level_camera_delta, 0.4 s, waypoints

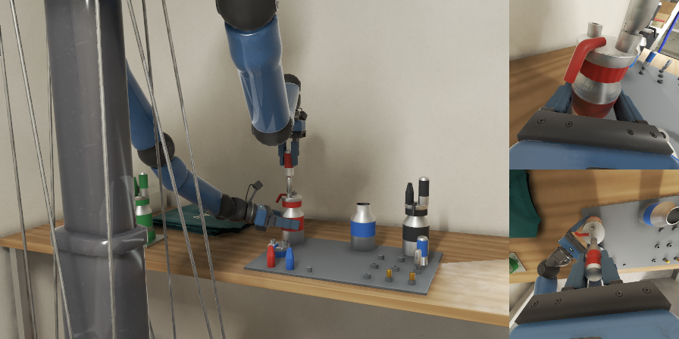R 96 232 1554, -1 100 0, 92 0 -38, 27. L 106 423 1571, 96 26 11, 11 0 -99, 71. Base. Camera 1338, 0 16 99, 100 3 0

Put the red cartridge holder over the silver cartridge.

R500507500500500500490 L500500500500500500489 B500500500
